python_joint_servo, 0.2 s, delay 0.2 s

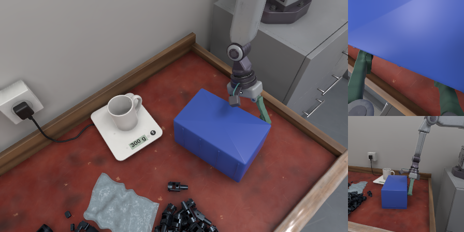R joints -30 83 86 100 22 94, 367 304 73, 2 44 -90, 31 -86 -42, 100. Camera 736 553 716, -24 -49 -83, -85 52 -6
arm.servo_j([-0.520, 1.451, 1.506, 1.744, 0.390, 1.648])
arm.gripper.move(0.100)

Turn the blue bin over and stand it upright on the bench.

arm.servo_j([-0.592, 1.498, 1.270, 1.424, 0.296, 2.317])
